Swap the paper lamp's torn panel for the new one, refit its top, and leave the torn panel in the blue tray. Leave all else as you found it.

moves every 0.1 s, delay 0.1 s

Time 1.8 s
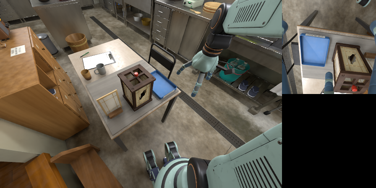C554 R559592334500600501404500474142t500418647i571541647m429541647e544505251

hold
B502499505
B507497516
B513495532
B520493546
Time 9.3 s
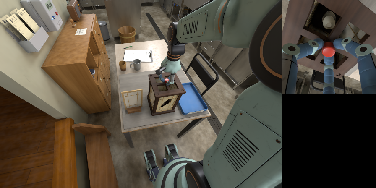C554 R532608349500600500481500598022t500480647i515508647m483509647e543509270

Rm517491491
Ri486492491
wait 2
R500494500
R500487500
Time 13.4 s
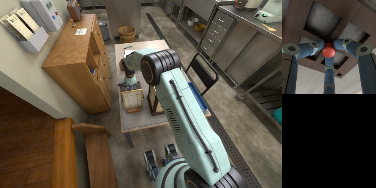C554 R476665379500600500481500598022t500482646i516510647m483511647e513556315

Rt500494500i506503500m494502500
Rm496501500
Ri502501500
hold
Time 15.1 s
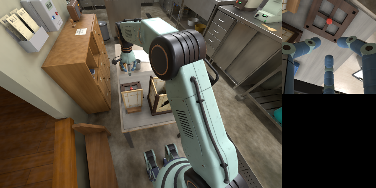C554 R477612378499600500480500598034t500475646i521513647m478513647e519536303

R522462483
R532474475
R537486470500500499500
R540495469
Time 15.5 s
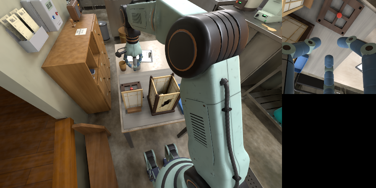C554 R490600368500600501481499598034t500475646i521513647m478513647e528523291

R541499468
R541500468
R541500467
R541500468
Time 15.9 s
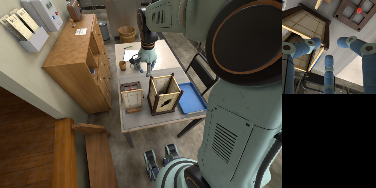C554 R508600354500600501481499598034t500475646i521513647m478513647e538512276

R540499469
R541499468
R540504468499500500500
R537511471
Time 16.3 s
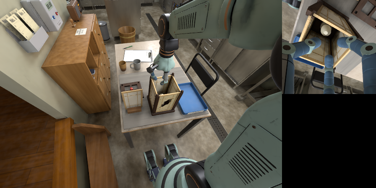C554 R526600340499600501481499598034t500475646i521513647m478513647e544507261

R529517478
R518521486
R508517494
hold
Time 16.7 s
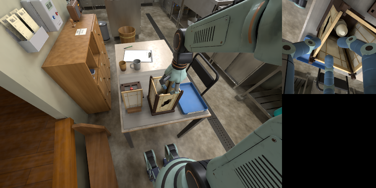C554 R535607334499600500481500598034t500475646i521513647m478513647e545506256

R500501500
hold
hold
R500509500
R500518500
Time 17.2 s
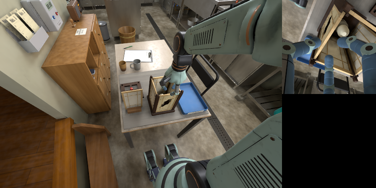C554 R535609333500600500481500598034t500475646i521513647m478513647e545506257

R500520500
R500517500
R500509500
R500503499
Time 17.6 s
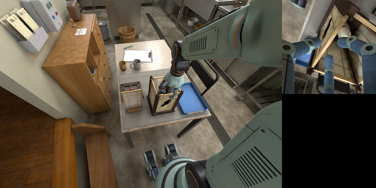C554 R535617333500600500481500598034t500475646i521513647m478513647e544507261

hold
hold
Rt500504500i496497500m504497500
hold
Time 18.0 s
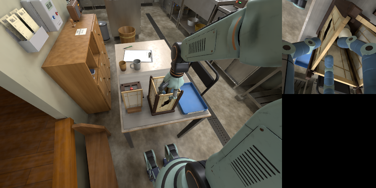C554 R535617333500600500481500598033t500476646i521512647m478513647e544507261

Ri496497500m504498500
Rt500504501i496497500m505498500
Rt500504501i496498500m504498500
Rt500504500i496498500m504497500
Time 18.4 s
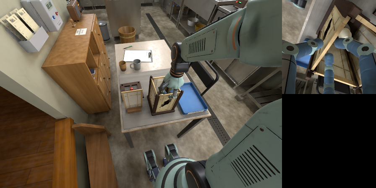C554 R535617333500600500481500598021t500481647i516509647m484510647e544507261

Rt500506500i495498500m504497500
Rt500506500i495497500m504497500
Rt500505500i495497500m505498500
Rt500500499i495497500m505498500
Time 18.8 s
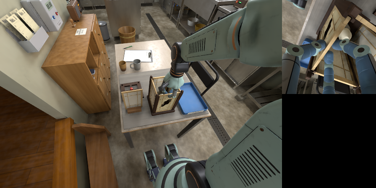C554 R535617333500600500481500598011t500486647i511506647m488507647e544507261

Rt500499499i495497500m505497500
Ri495497499m505497499
Ri499499499m505497499
Rt500505498i496497497m504497497
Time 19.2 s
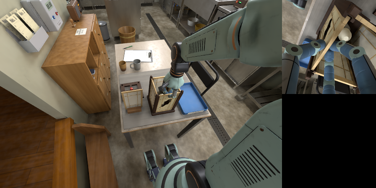C554 R535617333500600500481500598006t500484647i507504647m493504647e544507261

Rt500511495i487492492m512493492
Rt500517491i480488486m518489486
Rt500517491i479488485m520488485
Ri480488485
hold
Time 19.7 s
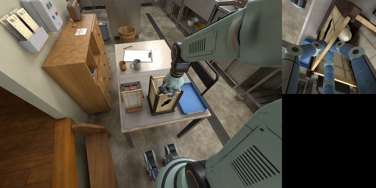C554 R535617333500600500481500598001t500487646i505503646m495503645e544507261

hold
R500492500m519489486
R500482500
R500470500
R500461500
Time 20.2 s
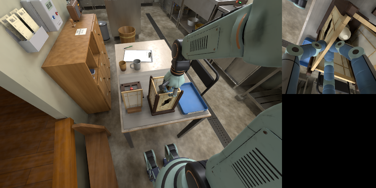C554 R535611333500600500481500598001t500487646i505503646m495503645e545506257

R500456500
R500454500
R500453500
R500453501
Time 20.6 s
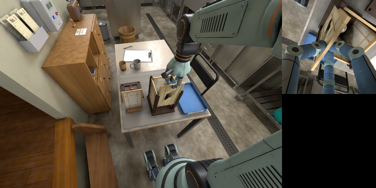C554 R535592333500600500481499598001t500487646i505503646m495503645e546504249

R500454501
R500454500
R500453500
R503455501
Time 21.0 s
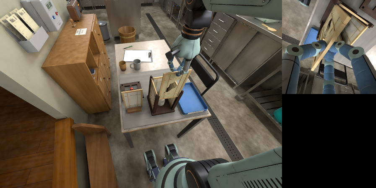C554 R535571333500600501481499598001t500487646i505503646m495503645e546504247

R514462504499500499500
R528473507497500499500
R541487510496500499500
R549498512496500499500
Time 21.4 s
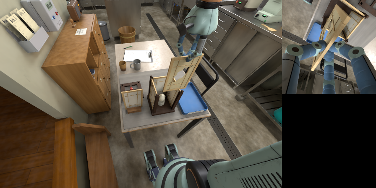C554 R544556335500600498480502598001t500487646i505503646m495503645e545505251

R552502512495500499500
R552503512495500498500
R552504512495500498500
R550508513495500498500
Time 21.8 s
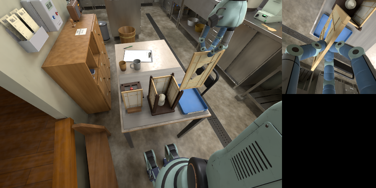C554 R566557340501600491481509598001t500487646i505503646m495503645e547507263

R544520515494500498500
R535533517492500498500
R521543517492500497500
R510549516492500497500
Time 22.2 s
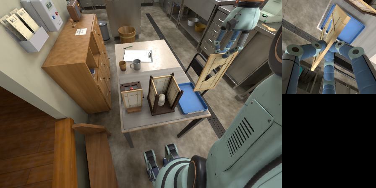C554 R583567347503598481481519596001t500487646i505503646m495503645e553513278

R504550515492500498500
R503552516492500498500
R503551516492500498500
R502550515493500498500
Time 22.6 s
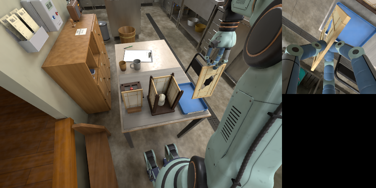C554 R585589353506595469482532593001t500487646i505503646m495503645e557521292

R502550514493500498500
R503548514493500499500
R502539512494500499500
R502528508496500499500
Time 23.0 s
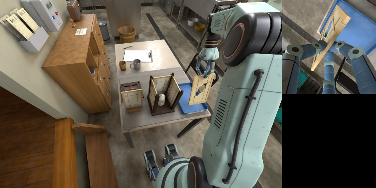C554 R586608358508591459483542589001t500487646i505503646m495503645e559530303

R501514503
hold
hold
hold
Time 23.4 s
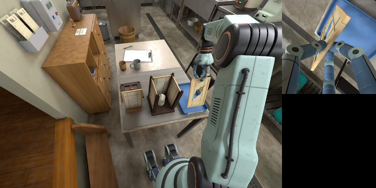C554 R587616360509589456483545588001t500487646i505503646m495503645e560535308

R501510498499500499500
R502519495497500499500
R502521494
R501519495499499500500
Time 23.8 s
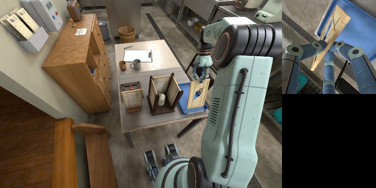C554 R587621359510588453483548586001t500487646i505503646m495503645e561536309

R501515495
R500512496
R500507498
R500502499
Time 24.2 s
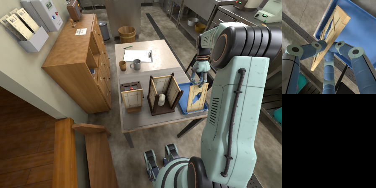C554 R588627357510588453483548586001t500487646i505503646m495503645e561537310

hold
hold
Rt500512494i485491490m515491490
Rt500504498i495497497m505497497
R500501501t500499500i501500500m499501500
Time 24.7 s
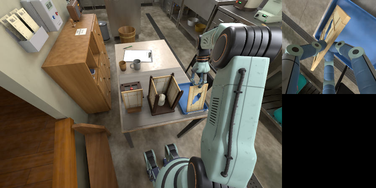C554 R588627357510588453483548586002t500486646i506503646m494503646e561537310

R499503504t500497500i503502500m497502500
R498507509t500496500i504502500m496502500
R497511513t500483499i517509500m484509500
R497514516t500474500i527515501m474515501
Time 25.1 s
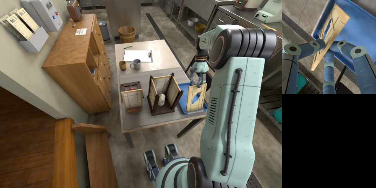C554 R587630360510588453483548586015t500479646i511506646m489507646e561541313

R497517518t500476500i527515501m474515501
R497520519t500487500i518511500
R496523520m491505500
R496525520
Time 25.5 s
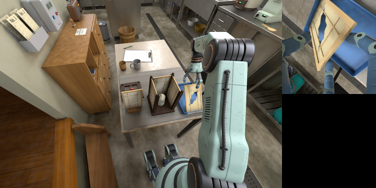C554 R585638369510588453483548586069t500457646i536521647m464521647e562551320

R497525518
R498525516
R498524513
R498523511
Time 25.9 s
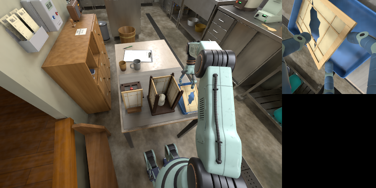C554 R584649376510588453483548586070t500457646i537522647m463522647e562564326

R498521509
R498520507
R499519505
R500517504
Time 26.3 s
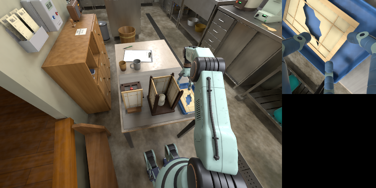C554 R583658379510588453483548586070t500457646i537522647m463522647e562573329

R500514503
R500510502
R500508501
R499505502
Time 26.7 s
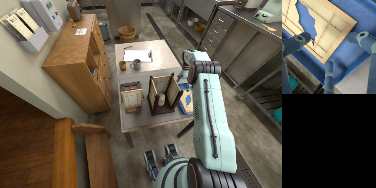C554 R583663380510588453483548586070t500457646i537522647m463522647e563577330

R499502504
R499501505
R499501505
R499501505
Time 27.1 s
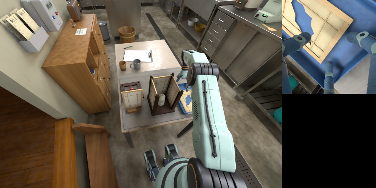C554 R583664382510588453483548586070t500457646i537522647m463522647e563580330

R499500505
hold
R500500501
hold
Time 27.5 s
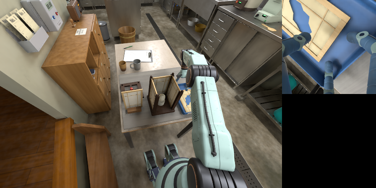C554 R582664383510588453483548586070t500457646i538521647m463521647e563583331

Rm499501500
R500498501t500506500i495498500m505497500
R500487501t500512500i489495500m511494500
R500473499t500512500i489494500
R499460495503501501500t500512500i490494500m511494500
R498452492506501501500t500502500i498498499m503498499
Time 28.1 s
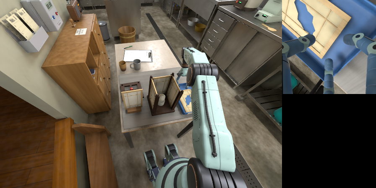C554 R582656383510588454483547586049t500468646i528517647m472516647e562573329

R497447490508500501500t500507498i491494497m510494496
R496447490509500502500t500502499i498499499m503499499
R496447489509500502500t500509498i490494497m510495497
R496448489509500502500t500501501i500500502m499501502
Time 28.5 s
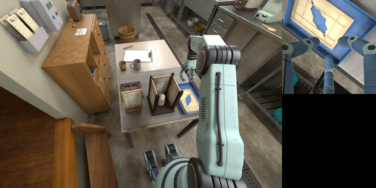C554 R581633379507594466482535592034t500474645i522513645m479512645e560547317

R494448489509500502500t500503500i495498499m504498499
R491450488509500502500t500497502i503502502m497502502
R482454486508500502500i502501501m497501501
R472461483507500502500t500498501
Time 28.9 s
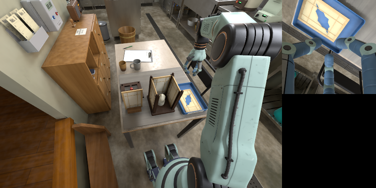C554 R578614375505597478481522596029t500477646i519511645m482511645e557533306

R462472483506500502500m498501501
R456483483505500501500
R451492484503500501500
R450498484502500501500
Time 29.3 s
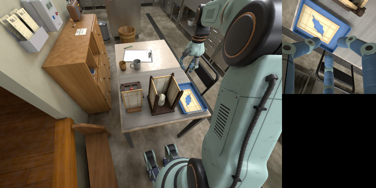C554 R560601367503599489481512597034t500475647i522512646m478512647e548518289

R450500484502500501500
R450500484502500501500
R450500484502500501500
R450500484502500501500
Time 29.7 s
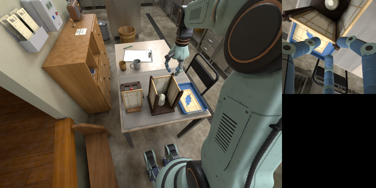C554 R538601360502600492481508598034t500475647i522512646m478513647e543514281

R449500484503500501500
R450500484
R450500484502500502500
R451500485502500502500
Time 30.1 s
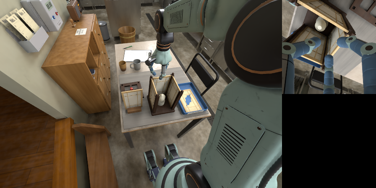C554 R516601352502600496481505598034t500475647i522512646m478513647e539512275

R450501484502500501500
R450505484502500501500
R454514486502500501500
R460522488
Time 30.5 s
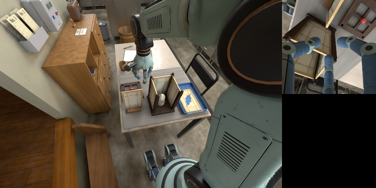C554 R494602345501600499481501598034t500475647i522512646m478513647e534512275

R471524491
R483521495500500501500
R493512498
R498504499
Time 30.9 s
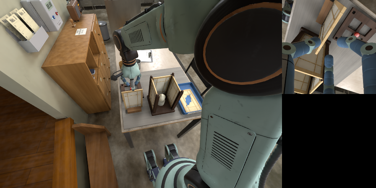C554 R483611342501600500481501598034t500475647i522512646m478513647e530514277

hold
hold
R500509500
R499517500
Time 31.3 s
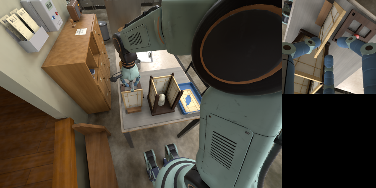C554 R483612341500600500481500598034t500475647i522512646m478513647e530514277

R499520500
R499517500501500501500
R500509500
hold
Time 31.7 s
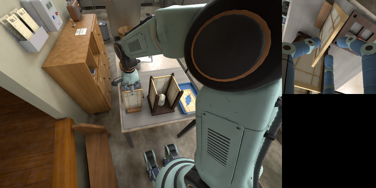C554 R482619341500600500481500598034t500475647i522512646m478513647e528516280

hold
R500500500
R500501500
R500502500
R500502500
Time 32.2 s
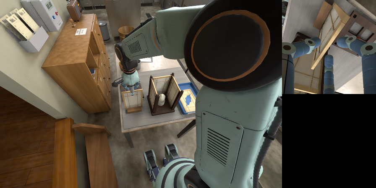C554 R482621341499600501481499598034t500475647i522512646m478513647e528516280

R500502500
hold
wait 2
Rt500505500i496498500m505497500
hold
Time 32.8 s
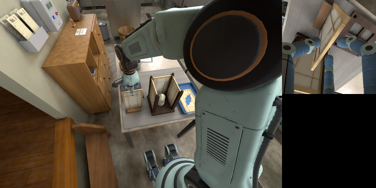C554 R483621341499600501481499598034t500475647i522512646m478513647e528516280

Rt500505500i496498500
Rt500505500i496498500m505497500
Rt500505500i496498500m505497500
Rt500505500i496498500m505497500
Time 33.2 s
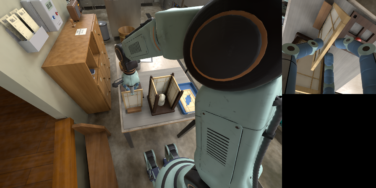C554 R483621341499600501481499598022t500482647i517510647m484509647e528516280

Rt500505500i496498500m505497500
Rt500505500i496497500m505497500
Rt500505500i496497500m505497500
Rt500500499i496497500m501499499
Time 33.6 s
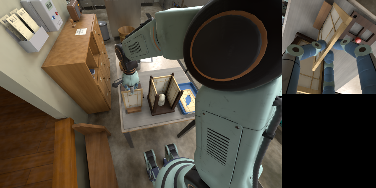C554 R483621341499600501481499598011t500487647i513507647m489507647e528516280

Rt500500499i495497500
Ri495497499
Rt500504499i496498498m504497498
Rt500511495i490494493m513492493
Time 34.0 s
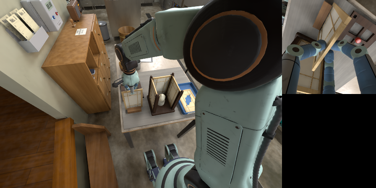C554 R483621341499600501481499598008t500486647i509506647m490506647e528516280

Rt500517492i484489488m519488488
Rt500518490i482488486m520488486
Ri482488486
Rm517488487
hold
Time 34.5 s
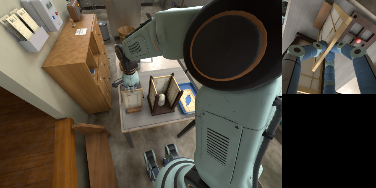C554 R483621341499600500481499598002t500489646i506505645m495505645e528516280

hold
R500491500
R500481500
R500469499
R501459498
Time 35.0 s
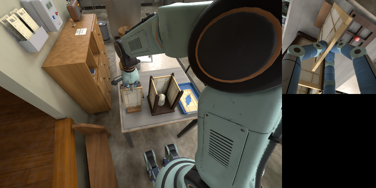C554 R483613341499600501481499598002t500488646i506505645m495505645e530514277

R504452494
R506450490
R507449489499500499500
R507449489
